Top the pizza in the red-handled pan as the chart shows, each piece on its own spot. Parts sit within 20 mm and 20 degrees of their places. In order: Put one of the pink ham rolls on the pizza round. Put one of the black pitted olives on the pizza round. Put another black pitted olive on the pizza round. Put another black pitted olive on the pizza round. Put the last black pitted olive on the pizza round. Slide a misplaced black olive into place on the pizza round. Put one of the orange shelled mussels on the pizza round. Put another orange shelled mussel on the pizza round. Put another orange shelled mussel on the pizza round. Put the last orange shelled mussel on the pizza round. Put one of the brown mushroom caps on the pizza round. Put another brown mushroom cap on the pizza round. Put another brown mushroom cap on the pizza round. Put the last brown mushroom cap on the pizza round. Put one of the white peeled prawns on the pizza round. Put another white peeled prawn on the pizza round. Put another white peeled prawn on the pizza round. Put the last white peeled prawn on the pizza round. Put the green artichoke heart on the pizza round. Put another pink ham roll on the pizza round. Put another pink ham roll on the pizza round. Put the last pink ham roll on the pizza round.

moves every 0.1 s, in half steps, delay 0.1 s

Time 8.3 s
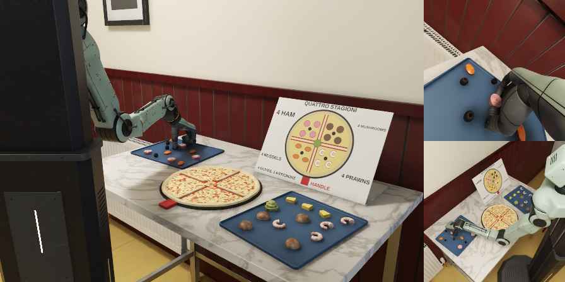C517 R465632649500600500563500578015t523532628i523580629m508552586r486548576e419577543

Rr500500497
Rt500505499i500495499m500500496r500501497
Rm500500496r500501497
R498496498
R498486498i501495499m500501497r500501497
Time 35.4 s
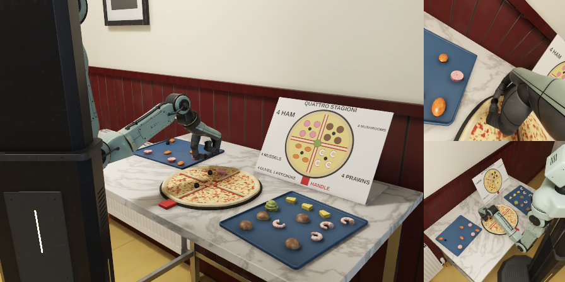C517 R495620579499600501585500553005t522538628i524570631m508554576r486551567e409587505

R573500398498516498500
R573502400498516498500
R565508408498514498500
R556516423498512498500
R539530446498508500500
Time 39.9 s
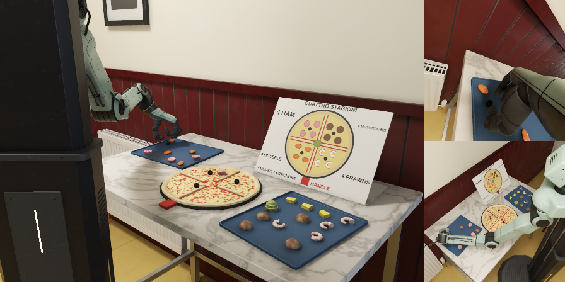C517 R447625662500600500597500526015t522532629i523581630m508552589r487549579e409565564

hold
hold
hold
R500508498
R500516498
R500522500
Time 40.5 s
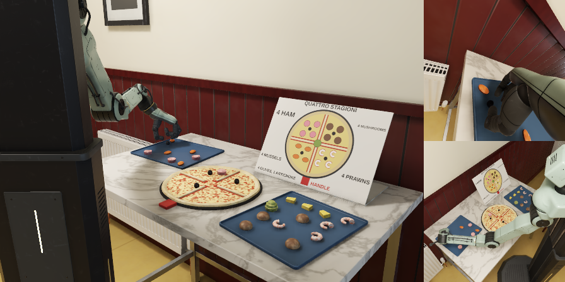C517 R447626662500600500596500526015t522532629i523581630m508552589r487549579e409565564

R500522502t500502500i500499500
R500518500500502500500t500505500i500495500
R500512500
R500506500500500500500i500495500
Rt500502500i500495500
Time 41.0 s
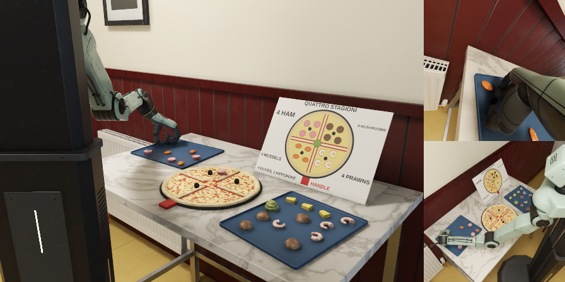C517 R447632662500600500597500525009t522536629i523576630m508552589r487549579e409564565

Ri500495500
Rt500502500i501495500
Rt500503500i500498500
Rt500500499i500499499
Rt501502498i501497498m500500497r500500498
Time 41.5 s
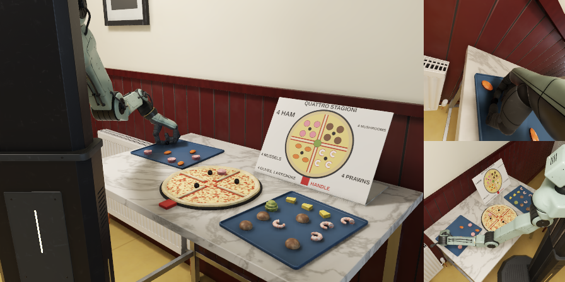C517 R447631662500600500597500526005t522538629i524572631m508552589r487549579e409564565

R500498500t501504497i501495497m500500496r500500496
R500490500
R500482500t500505498i500495498m500500496r500500497
R500474500t500505499m500500496r500500497
R500468498m500500496r500500497
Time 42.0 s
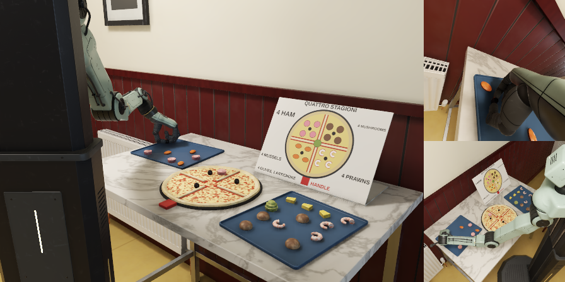C517 R447629662500600500597500526004t522538627i524571630m508552585r487549575e409565564

R500472500i501495498m500500496r500501497
R500482500i501494498m500500496r500501497
R500490502
Rm500501497r500501497
hold
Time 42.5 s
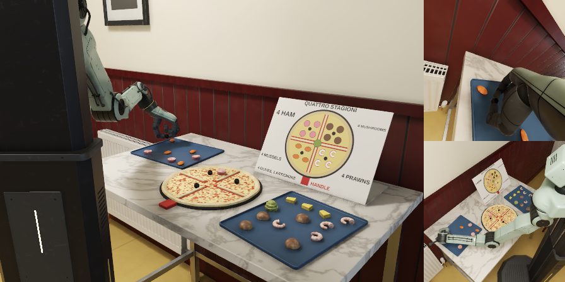C517 R447623662500600500597500526004t522538628i524570630m508552578r487550571e409565564

hold
R505496486m500501499r500501498
R510490469
R519488445
R530486420500502500500
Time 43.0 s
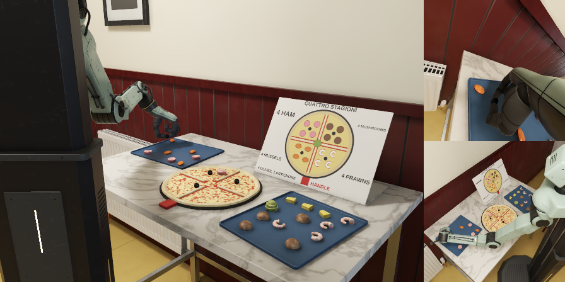C517 R448622659500600500597500526005t522538628i524570630m508554576r486551568e409567561

R537490400
R540496388498502500500
R542500382498504500500
R544500382
R544502384498504500500
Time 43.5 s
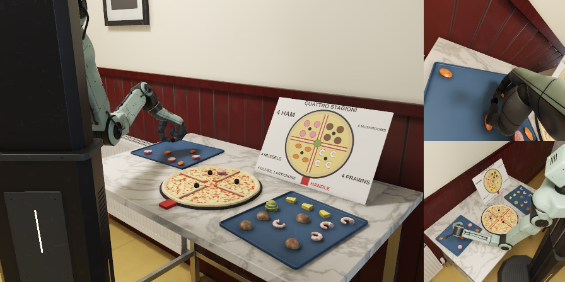C517 R457620632500600501597500524005t522538628i524570630m508554576r486551567e411580537

R544502384
R544502382
R542502382498504500500
R542500384
R542500384498502498500
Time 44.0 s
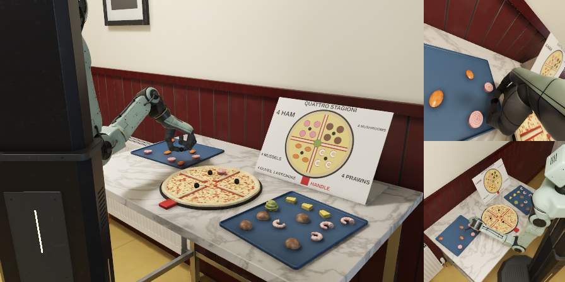C517 R469620599499600501598501521005t522538628i524570630m508554576r486551567e408587512

R542502384498504498500
R542502382
R542500386
R540500390500502498500
R538502394500504498500
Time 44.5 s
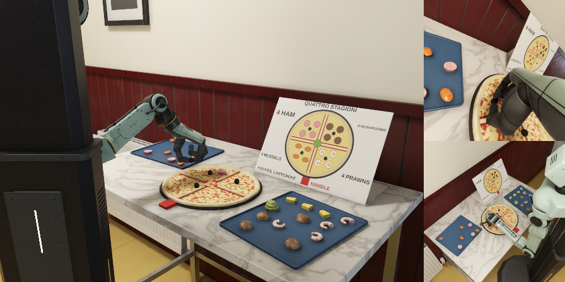C517 R481620567499600500598501520005t522538628i524570630m508554576r486551567e398588495

R537502400498504498500
R535500404
R535500406498502498500
R535502408498504498500
R533508408
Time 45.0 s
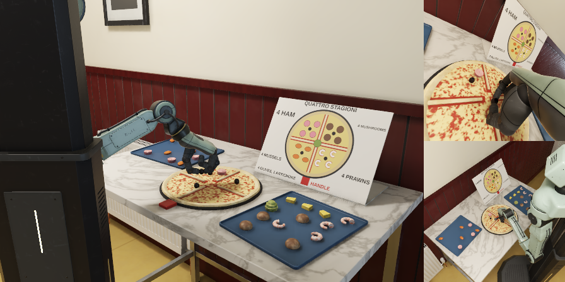C517 R491620539500600501598500518005t522538628i524570630m508554576r486551567e388587493

R530518414498502500500
R523530439498502500500
R514538463
R507534484
R502522496t501504499i501496498
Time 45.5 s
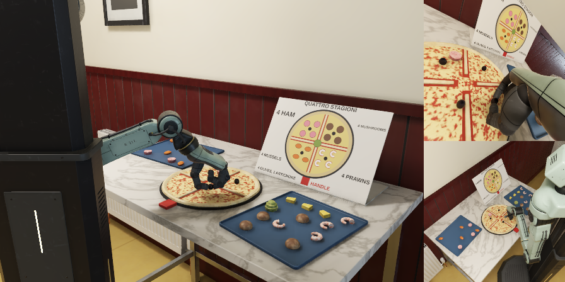C517 R498626520499600501599500516005t522538628i524570630m508554576r486551567e386586497

R500510500t500501500i500499500
R500506500t500499500i500501500
hold
Rt500499499
Rt500499500i500501500
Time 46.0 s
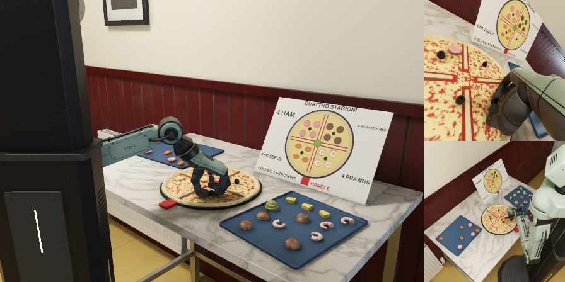C517 R498629519500600500599500516007t522537629i524572631m508554576r486551567e385586497

Rt500497500i499503500
Rt500495501i499505500
Rt500496500m500499502r500499502
Rt500499500i499504500m500499507r500498506
R500496500t500502500i500502500m500498509r500498509
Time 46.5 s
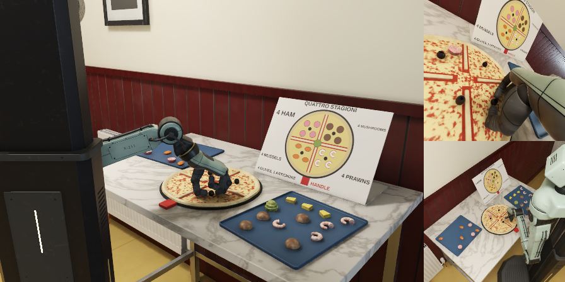C517 R498629520500600500599500516014t522532629i523577631m508553577r487551568e385586497

R500484500m500499509r500498508
R498472500t501499500i500503500m500500507r500499506
R498460502500498500500
R494460508500492500500r500500502
R487474517500480500500
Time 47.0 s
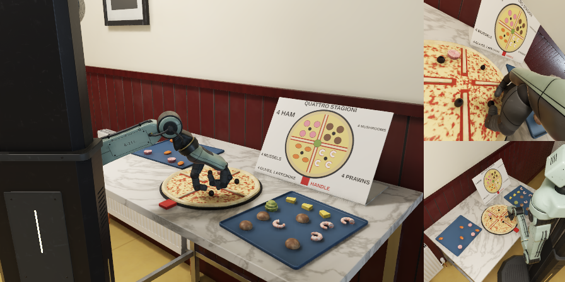C517 R498624520500600500599500516014t522533629i523580631m508552588r487548578e386586497

R478492529500466500500r500500501
R466502542500452502500
R460506546500444502500
R464512546502446500500
R470514540502454500500
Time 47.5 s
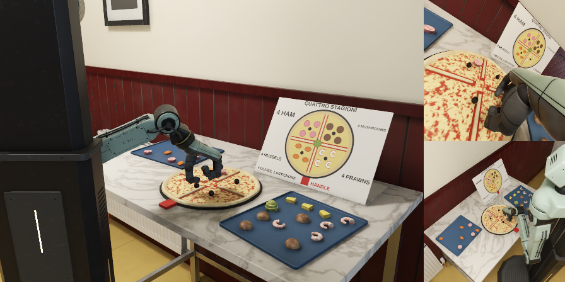C517 R491621529500600499587500550015t523532629i523581631m508552589r487548579e385586497

R479510527502468502500
R489506515502482502500
R494506504
R498504500
R500502500500500500500
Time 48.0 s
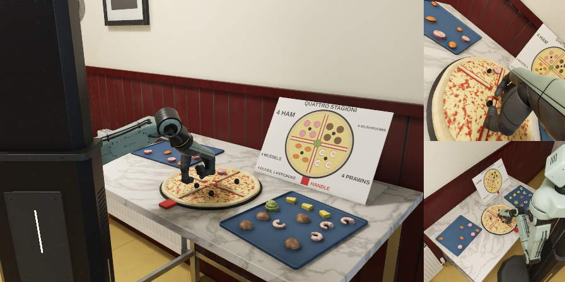C517 R486623535500600500571500571015t523532629i523581631m508552589r487548579e385586497

hold
hold
R500508500
R498516500
R498522500
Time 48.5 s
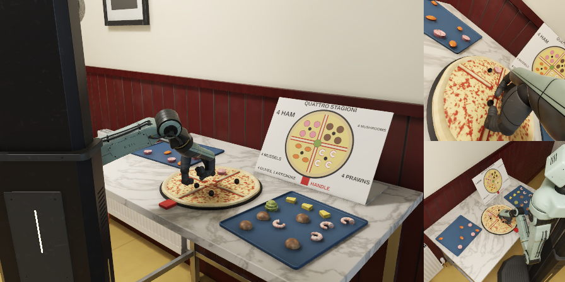C517 R486625535500600500571500571015t523532629i523581631m508552589r487548579e385586497

R500522500t500502500i500498500
R500518500t499505500i500495500
R500512500i500495500
R500506500t500503500i501495500
Ri501495500
